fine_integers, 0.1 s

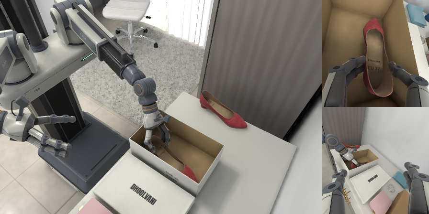R 575 -288 357, 70 59 -40, 71 -62 33, 126, tips 0 -75 146, 12 74 147, -12 74 147. L 694 -32 70, 52 -33 -78, -8 -94 34, 49, tips 0 38 145, 12 -28 146, -12 -30 146. Camera 1001 -446 891, -39 54 -75, 81 59 0
57494,-28842,35714,-21328,-12717,-16104,12610,0,-7487,14559,1151,7361,14675,-1152,7361,14675,69386,-3173,6997,26723,224,7804,4923,0,3767,14509,1152,-2756,14603,-1151,-2975,14627

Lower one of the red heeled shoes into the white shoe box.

57473,-28828,35723,-21323,-12724,-16117,12610,0,-7487,14560,1152,7360,14675,-1152,7360,14675,69434,-3185,6423,26705,198,7842,3447,0,494,13512,1152,-389,13804,-1151,-366,13827
